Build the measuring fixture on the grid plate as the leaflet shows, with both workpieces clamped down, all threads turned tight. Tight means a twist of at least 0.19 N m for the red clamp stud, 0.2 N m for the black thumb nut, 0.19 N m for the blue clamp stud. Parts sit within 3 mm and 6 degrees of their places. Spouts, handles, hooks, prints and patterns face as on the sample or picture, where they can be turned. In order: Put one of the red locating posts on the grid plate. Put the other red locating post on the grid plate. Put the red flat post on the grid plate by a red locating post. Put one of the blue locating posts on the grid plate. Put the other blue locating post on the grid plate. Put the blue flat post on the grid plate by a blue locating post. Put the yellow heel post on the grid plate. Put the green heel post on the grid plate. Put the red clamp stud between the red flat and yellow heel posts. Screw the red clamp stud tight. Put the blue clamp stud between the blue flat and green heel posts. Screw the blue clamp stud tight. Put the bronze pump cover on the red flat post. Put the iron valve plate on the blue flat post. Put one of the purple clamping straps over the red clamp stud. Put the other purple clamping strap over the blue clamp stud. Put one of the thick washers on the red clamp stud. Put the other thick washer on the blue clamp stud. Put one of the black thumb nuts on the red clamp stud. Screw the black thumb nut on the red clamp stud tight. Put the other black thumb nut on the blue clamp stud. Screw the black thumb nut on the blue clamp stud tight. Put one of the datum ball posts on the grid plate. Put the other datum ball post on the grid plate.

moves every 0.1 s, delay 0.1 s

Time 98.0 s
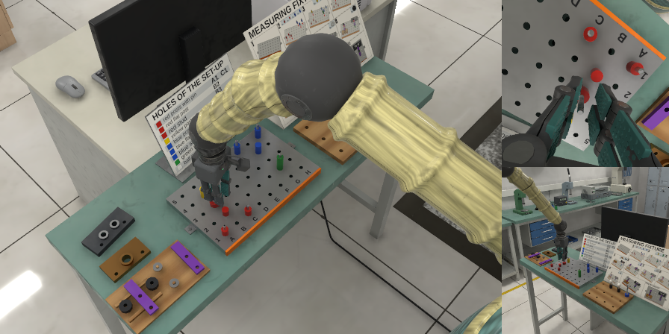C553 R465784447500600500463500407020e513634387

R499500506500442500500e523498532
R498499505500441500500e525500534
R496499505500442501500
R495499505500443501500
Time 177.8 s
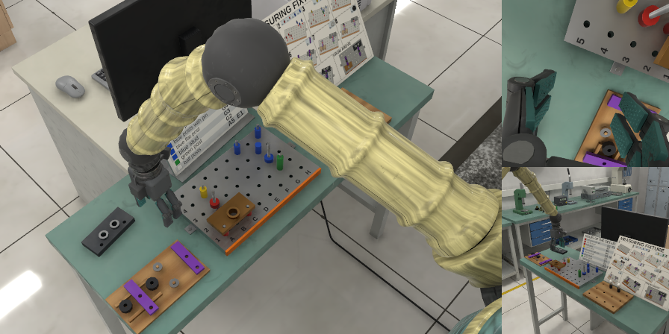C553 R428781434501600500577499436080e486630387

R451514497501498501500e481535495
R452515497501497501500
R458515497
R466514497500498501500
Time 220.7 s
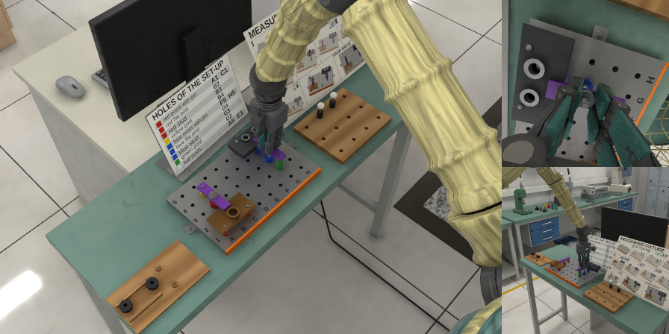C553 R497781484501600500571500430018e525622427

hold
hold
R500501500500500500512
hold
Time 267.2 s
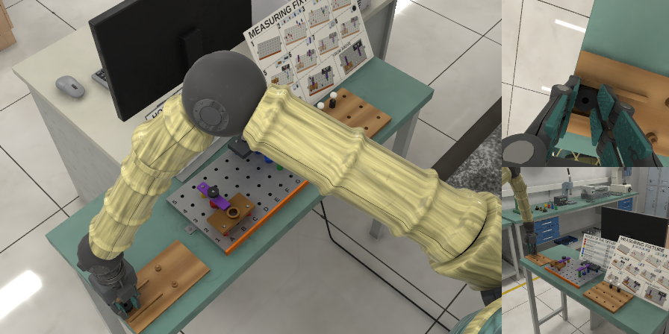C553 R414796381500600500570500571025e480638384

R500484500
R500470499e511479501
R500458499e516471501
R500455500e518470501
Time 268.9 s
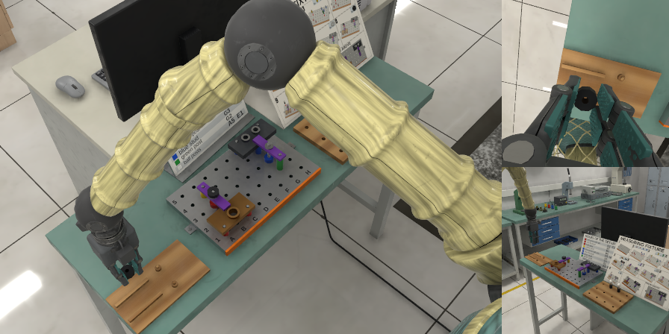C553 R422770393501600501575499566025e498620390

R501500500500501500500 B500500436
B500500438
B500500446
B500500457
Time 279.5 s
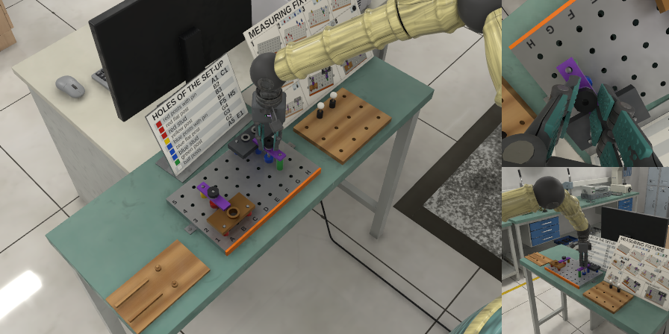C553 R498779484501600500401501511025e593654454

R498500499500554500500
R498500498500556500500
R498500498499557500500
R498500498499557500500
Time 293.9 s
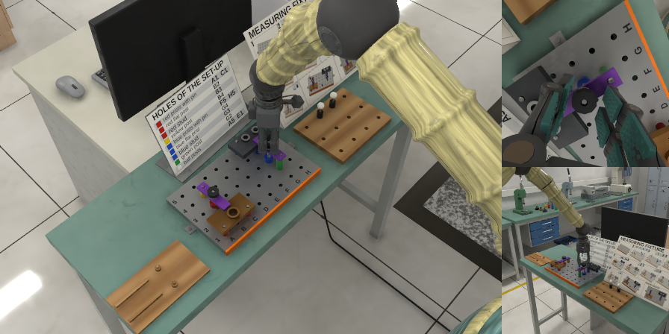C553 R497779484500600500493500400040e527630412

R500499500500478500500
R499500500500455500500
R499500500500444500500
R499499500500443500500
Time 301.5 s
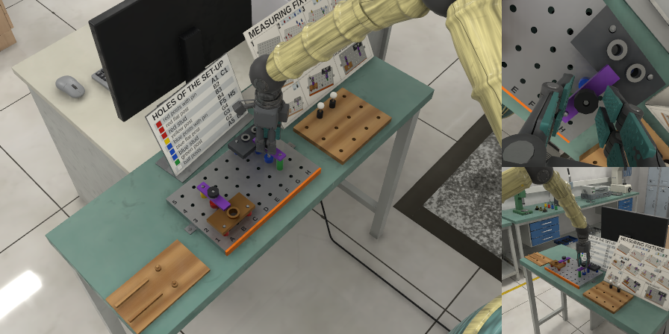C553 R497779484501600500515500599040e570636442

R500500499500447500500
R500500500500454500500
R500500499500462500460
R500499499500477500500e511508506
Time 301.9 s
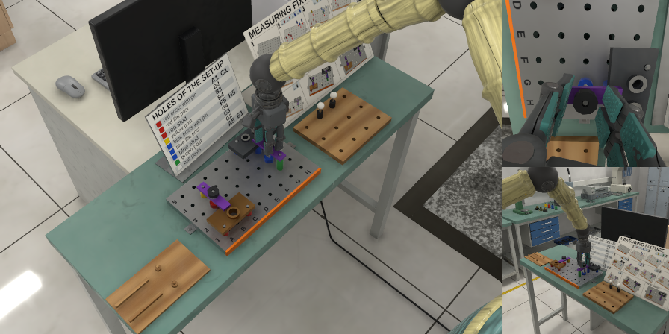C553 R497780484501600500444500583040e580643448

R499499499500491500500
hold
R499500498500502501500
R499500498500519500500
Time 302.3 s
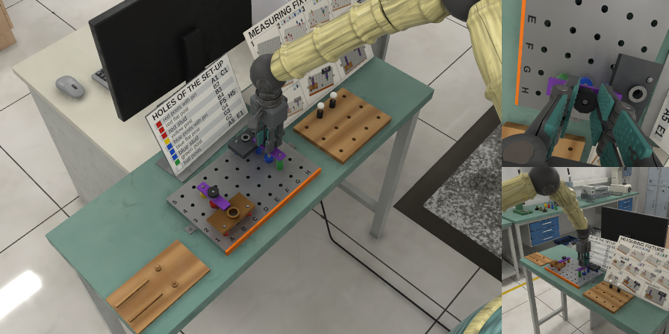C553 R498780484501600500433501574025e583645449

R499500498500540500500
R499500498500551500500
R499500498500553500500e479485487
R499500498500553499500
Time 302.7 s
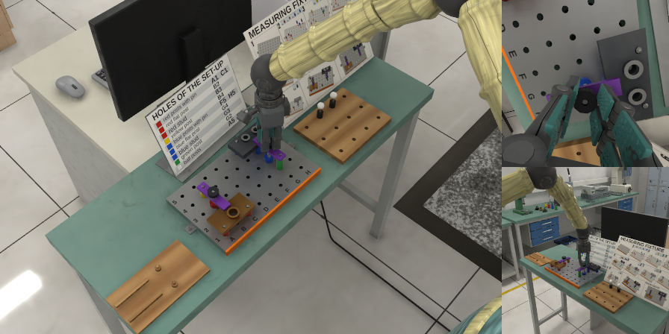C553 R498779484500600500485500599025e577640446

R500500498499554499500
R499501498499554500500
R499501498500555499500e474489484
R499501498500555499500
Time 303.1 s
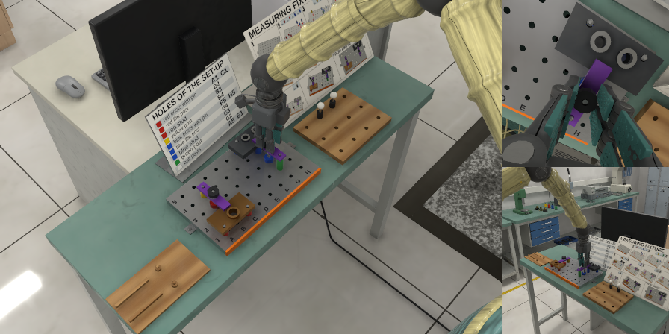C553 R498779484500600500561500580025e567634440

R499501498500554500500
R499501498500555499500
R499501498500555499500
R499501498500555499500
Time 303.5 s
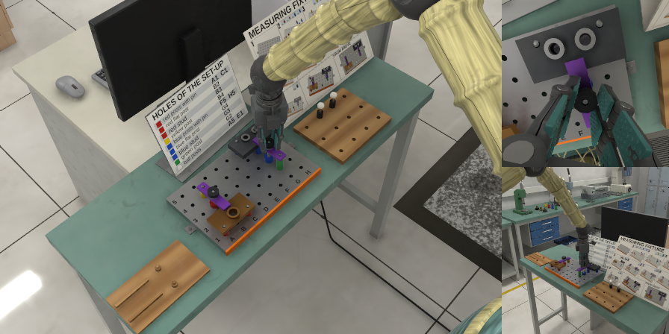C553 R498779484500600500599500512024e556630433

R500502498500556499500
R500502498500555499500e472499481
R500502498500555499500
R500502498500556500500
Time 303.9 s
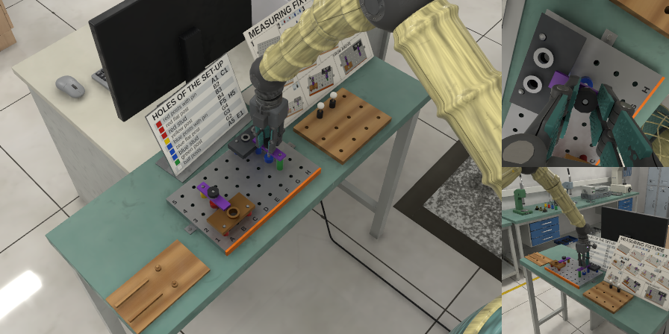C553 R497779484501600500578500437025e544628424

R500502498500556500500
R501502499500550499500
R501502499500542499500
R501502499500529500500
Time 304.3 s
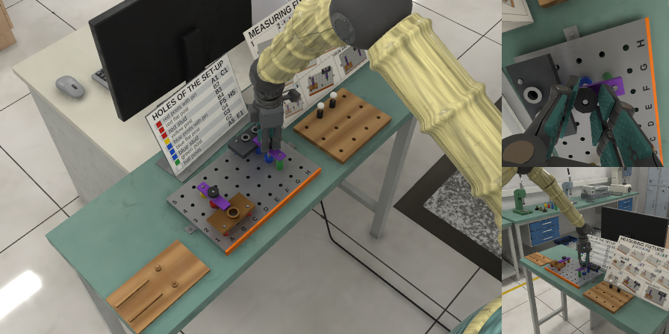C553 R497779484501600500516500401025e532629416

R501502499500517500500
R501502499500510500500
hold
hold
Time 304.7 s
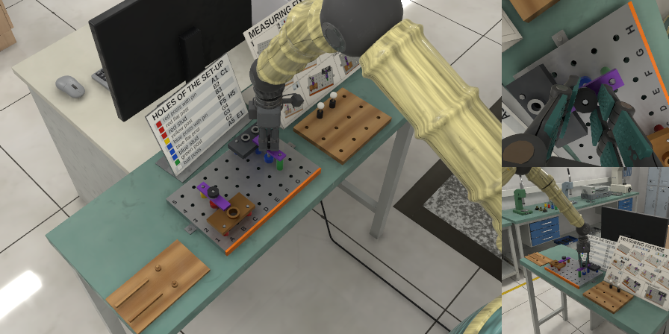C553 R497779484500600500497500400025e529630413

R501501499
R501500499500504499514
hold
R501500499500503500500
hold
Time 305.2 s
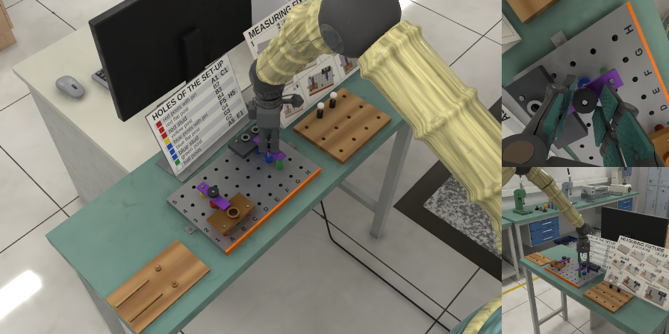C553 R497779484501600500495500400039e528630412

R500498500
R500492500
R502485502500500500500
R511483512500497500500
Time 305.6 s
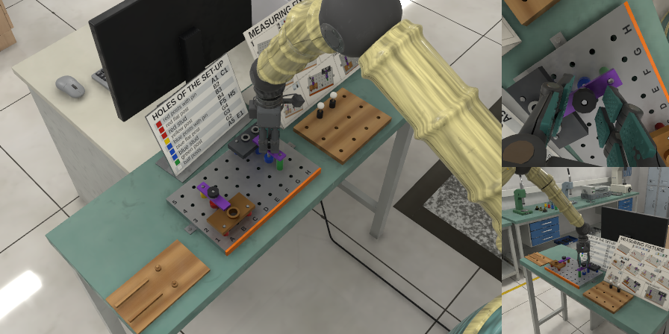C553 R498778484501600500494500400039e528629412

R522486523500494500500e522494516
R531494533499492500500e528500525
R536500539500491500495e530506529
R537503540500491500500
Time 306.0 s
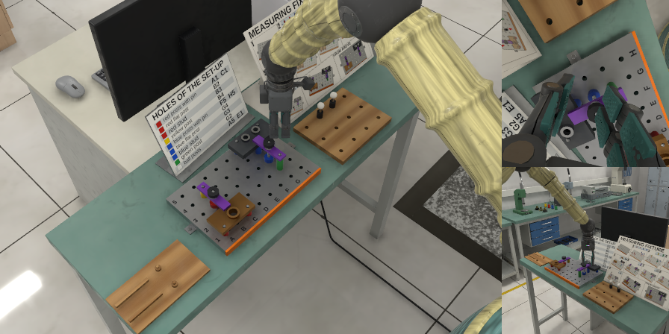C553 R506772493501600500502500400039e537627418

R536503539500491500500
R536504539500490500500
R536506538501491500500
R533508534501492500500
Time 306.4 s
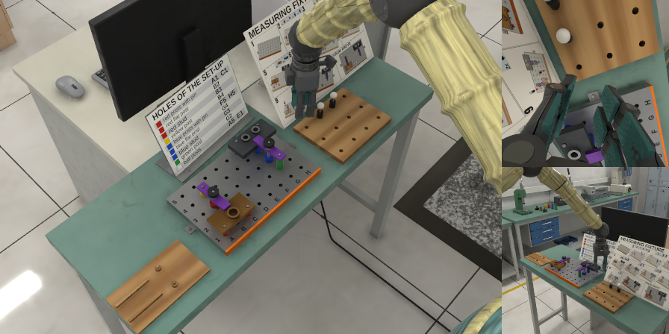C553 R522774511501600499516499401034e550632430

R526509528501493500500
R516509517
R506509505
R500506500500499500500
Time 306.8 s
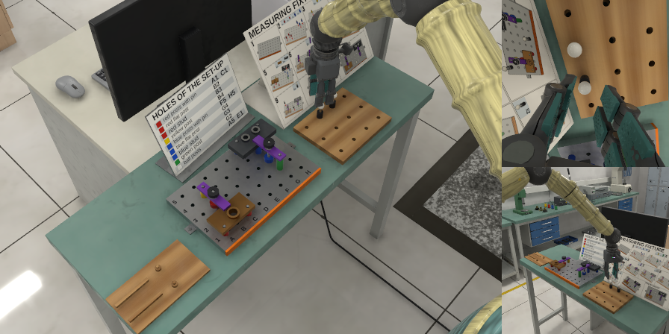C553 R534778523500600500526500403034e559639439

R499501499
hold
R499499499
R498500499
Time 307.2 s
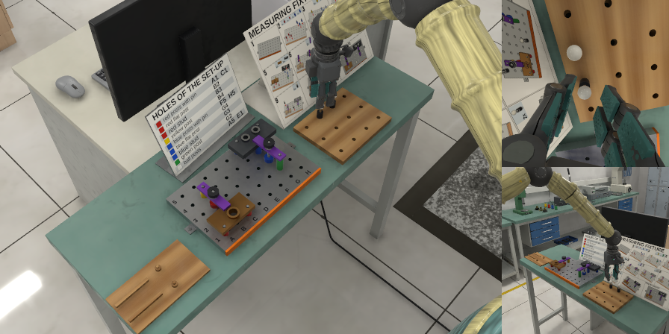C553 R535780523500600500527499404034e559640439

R498505499501501500500
R499510500
R500517500
R500523500
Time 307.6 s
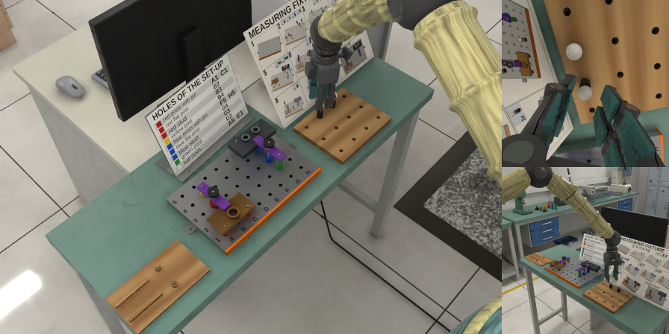C553 R534782523500600500526500403034e558641440

R500526499
R500524499
R500516499
R500509499
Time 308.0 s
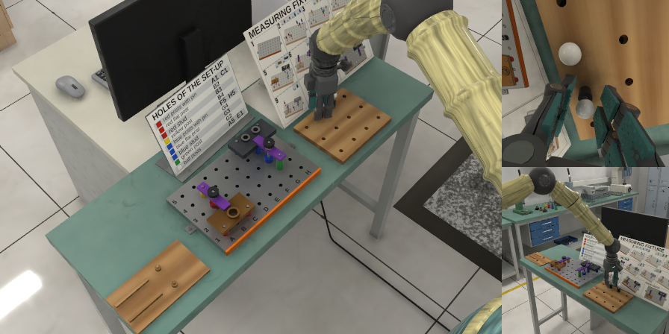C553 R534793523501600500526500403034e557649442

R500503499
R500501499
R500500499500500500465
hold
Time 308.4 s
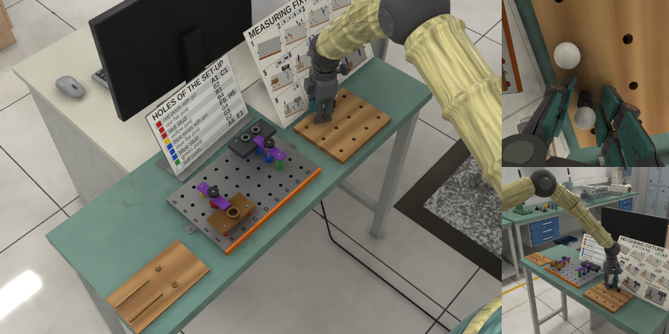C553 R534795523500600500526500403034e557651443

hold
hold
R499498499
R499491500e503494499
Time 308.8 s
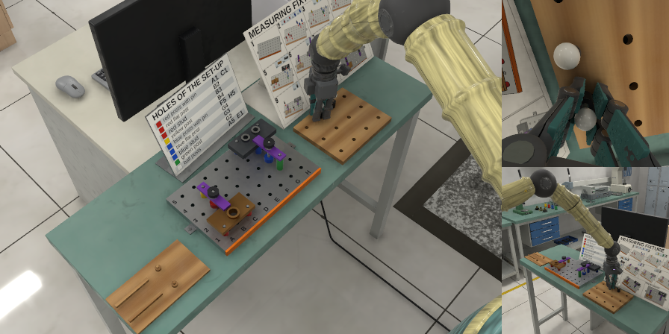C553 R534796523500600500526500403013e557651443

R499481500e504486497
R498467498e503476492
R495456495e499469487
R486455489e494467482
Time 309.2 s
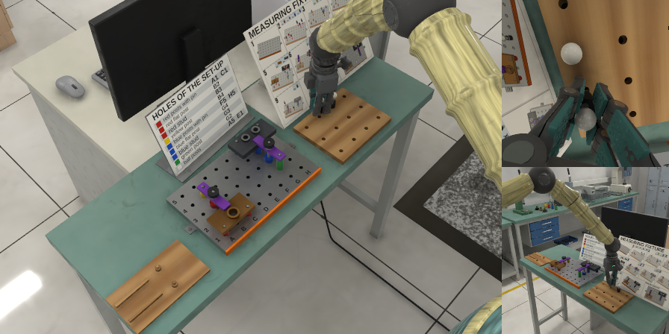C553 R534788523500600501526500403013e558645441

R475462482e488471480
R466473475e481477478
R462483472e477484478
R460490470e475489478
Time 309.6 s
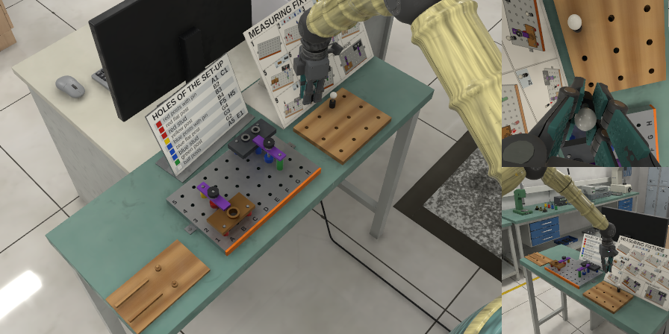C553 R524771516500600501526501403013e553632432

R459493469e475492479
R457497468e474495479
R456499468e474498479
R456501468e474500479
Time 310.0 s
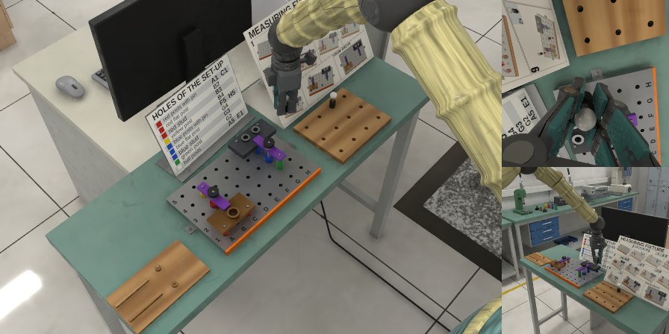C553 R506768503501600501526501403013e542628423

R458502469e475502480
R459503469
R459503469
R458504469
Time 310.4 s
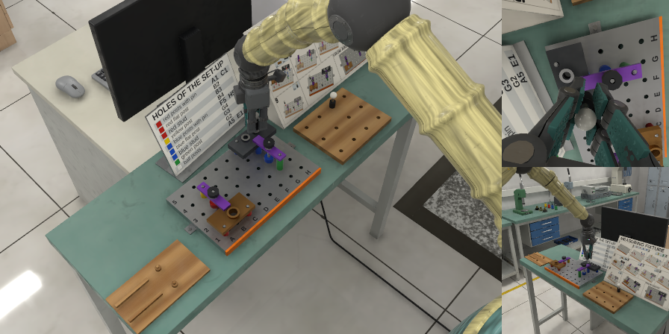C553 R487769489501600501526500403013e530629413

R458505469
R458507469
R458508469
R458509469
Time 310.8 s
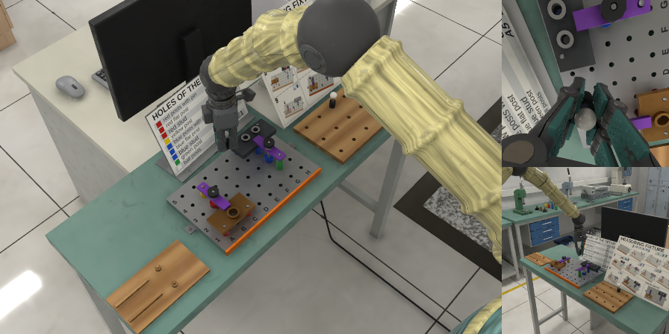C553 R468772476501600501526501403013e518632403

R459510470
R460514469e480517484
R462517472
R471523479
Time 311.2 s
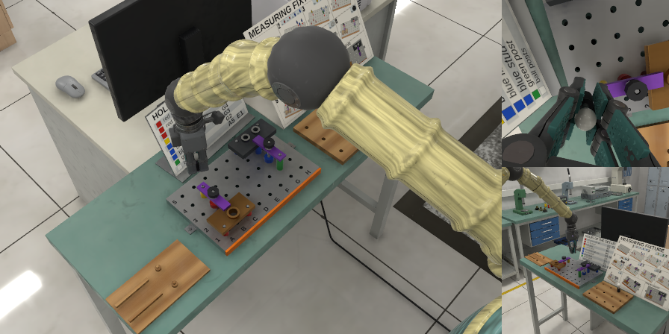C553 R450777462501600501526500403013e508639395

R481527485
R491523493
R497516498
R501508500
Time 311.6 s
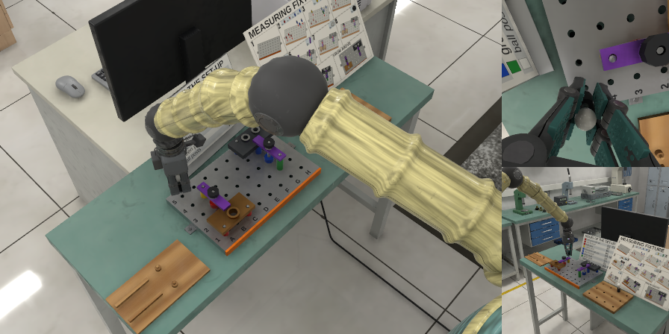C553 R440787455501600501526500403013e502649392

hold
hold
hold
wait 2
R501499501
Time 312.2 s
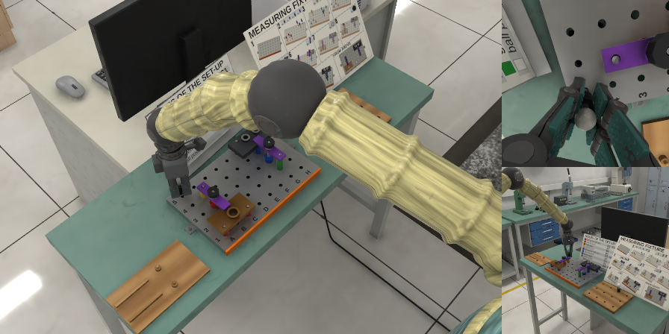C553 R440790455500600501526500403013e502650392

R502499501
hold
hold
R499500499
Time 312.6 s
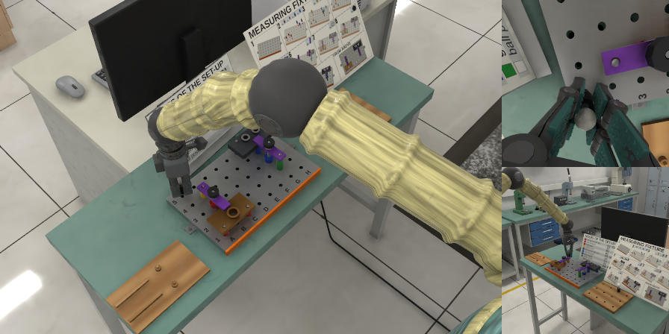C553 R441789456500600501526500403013e502650393

hold
R499501499
R499503500
R500505500
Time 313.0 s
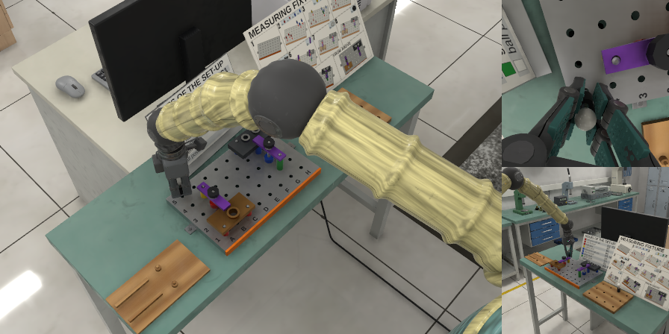C553 R440790455500600501526501403013e502650392

R500507499
R500509499
R500512500
R500512500
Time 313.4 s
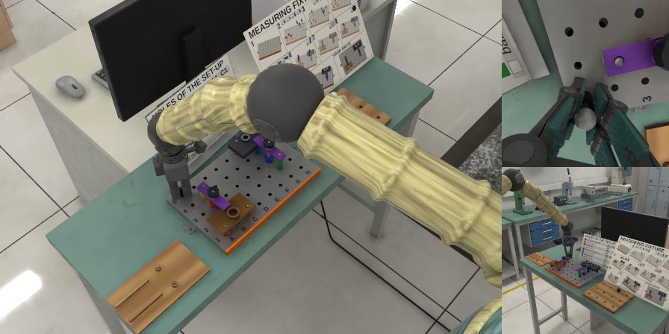C553 R440793455501600501526501403013e501653393

hold
hold
R499502500
R499500500500500500514
hold
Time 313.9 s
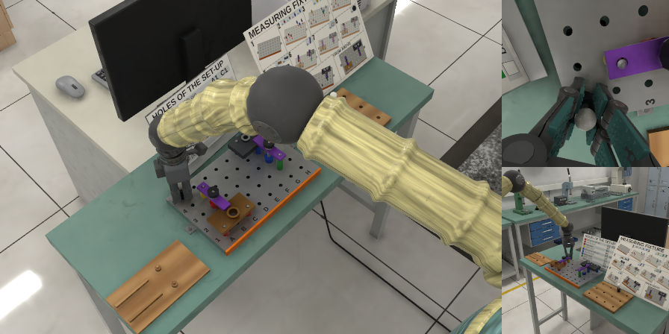C553 R440795455501600500526500403013e501654393

hold
R500499499
R500497499
R500491500
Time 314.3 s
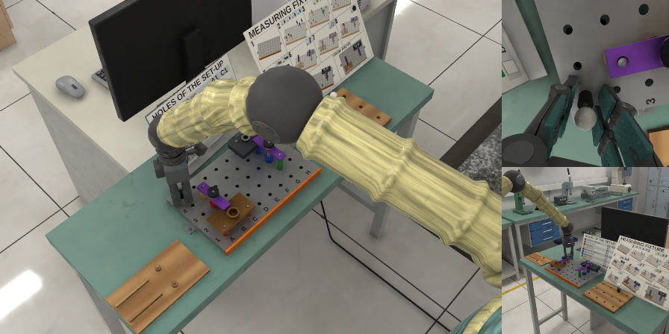C553 R440795455501600500526500403027e501654393

R500483500
R501469501
R504459502500499500500
R513460509500498500500
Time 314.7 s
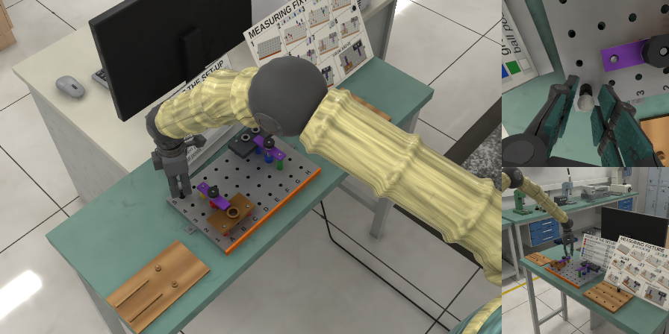C553 R441785456500600501526501403027e502648392

R523467517499496499500
R532478525499495499500
R538486530500495500500
R540491530500494500500
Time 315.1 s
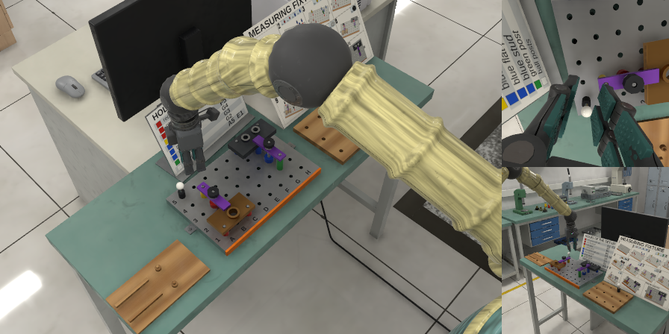C553 R452772464501600501532500405027e510636394

R541493530500494500500e527488527
R541495531500494500500
R541497532500494499506
R541498531500494499500
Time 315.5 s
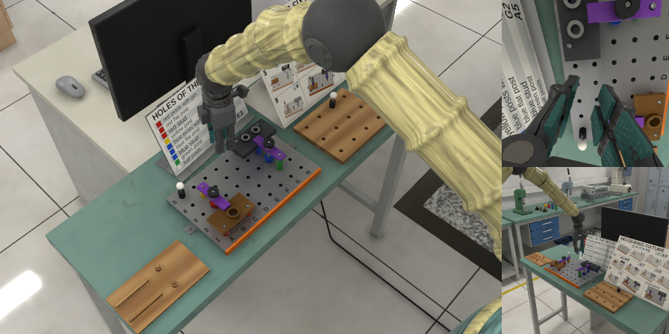C553 R470769478500600500541500409028e521630406

R542498532500494500500
R542499532500494500500
R541500532500494500500
R541500531500494500500
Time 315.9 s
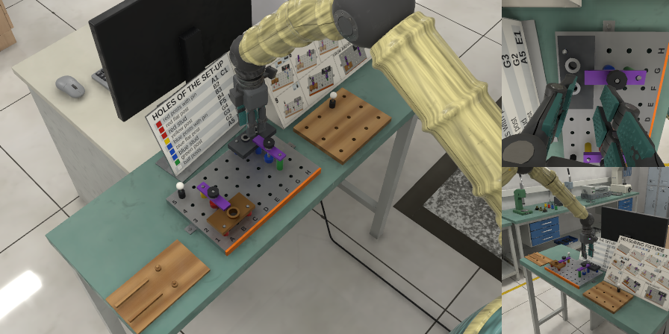C553 R489769492500600500549500413033e533629416

R541500531501494499500
R541501531501494499500e529503523
R540502531500494500500
R541503531500494500500
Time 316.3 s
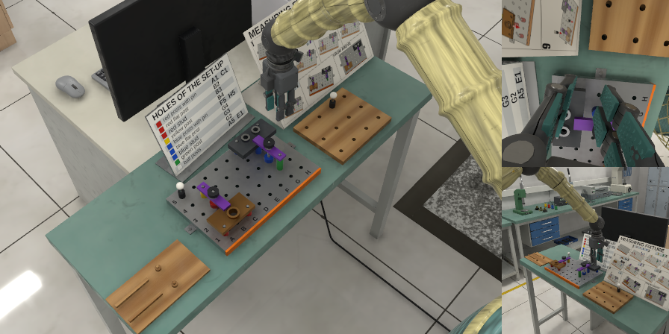C553 R507769505501600500557500418033e546630426

R542503532500494500500
R541503531501494500500
R540504530501494500500
R541505530500494499500
